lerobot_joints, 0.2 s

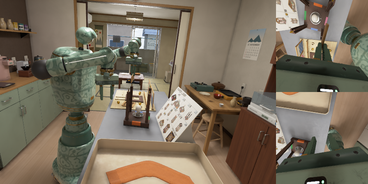R joints 119 75 -97 105 -127 129 43, 419 -419 1120, 0 0 -100, -86 -51 0, 40. L joints 115 -2 -84 64 -122 129 -66, 488 -44 1182, 0 1 -100, -100 -4 0, 5. Torso joints 341. Base. Camera 678 -1165 1405, -12 95 -30, 99 15 7
{"right_j1.pos": 119.1, "right_j2.pos": 75.0, "right_j3.pos": -96.6, "right_j4.pos": 104.9, "right_j5.pos": -127.1, "right_j6.pos": 129.4, "right_j7.pos": 43.2, "right_grip.pos": 37, "left_j1.pos": 115.0, "left_j2.pos": -1.7, "left_j3.pos": -84.3, "left_j4.pos": 63.8, "left_j5.pos": -122.1, "left_j6.pos": 129.0, "left_j7.pos": -65.9, "left_grip.pos": 5, "t1.pos": 341.4, "forward.pos": 0.0, "left.pos": 0.0, "turn_left.pos": 0.0}

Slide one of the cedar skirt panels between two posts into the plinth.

{"right_j1.pos": 119.1, "right_j2.pos": 75.0, "right_j3.pos": -96.5, "right_j4.pos": 104.9, "right_j5.pos": -127.0, "right_j6.pos": 129.4, "right_j7.pos": 43.2, "right_grip.pos": 37, "left_j1.pos": 114.7, "left_j2.pos": -10.9, "left_j3.pos": -84.7, "left_j4.pos": 53.3, "left_j5.pos": -121.8, "left_j6.pos": 126.9, "left_j7.pos": -66.6, "left_grip.pos": 5, "t1.pos": 341.4, "forward.pos": 0.0, "left.pos": 0.0, "turn_left.pos": 0.0}
